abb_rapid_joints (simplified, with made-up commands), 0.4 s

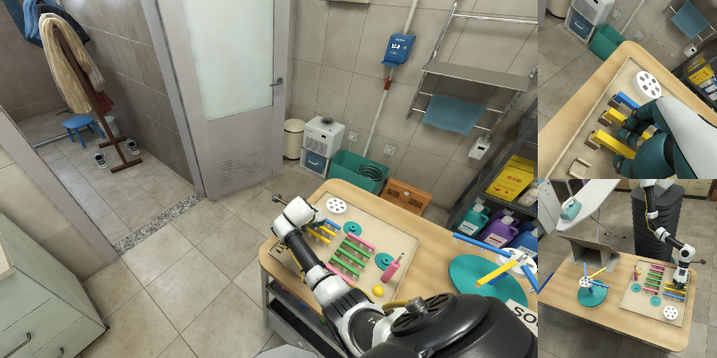R joints 14 15 70 -21 -71 72, 463 -445 53, -1 0 -100, 34 -94 0, 19, tips 15 29 124, 24 64 125, 6 64 125, -10 40 66, -22 39 60. Torso joints 440. Base. Head -30 42. Camera 64 -46 790, 64 -37 -67, -50 -87 0
MoveAbsJ [14.2,14.8,70.3,-20.8,-71.5,72.4], v10, fine, tool0;
g_MoveTo 19.5;
Set_thumb [14.8,29.5,124.1];
Set_index [24.2,63.9,125.1];
Set_middle [6.0,64.1,125.3];
Set_ring [-9.7,40.1,65.8];
Set_little [-21.6,39.1,59.7];
Set_torso [440.2];
Set_base [0.0,0.0,0.0];
Set_head [-30.0,41.9];

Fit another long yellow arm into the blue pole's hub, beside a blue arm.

MoveAbsJ [14.4,14.4,68.1,-21.6,-69.6,73.3], v30, fine, tool0;
g_MoveTo 19.8;
Set_thumb [14.8,29.6,124.1];
Set_index [24.2,64.5,125.0];
Set_middle [6.7,64.9,125.3];
Set_ring [-9.8,40.8,65.6];
Set_little [-21.3,38.7,59.4];
Set_base [0.1,0.1,0.0];
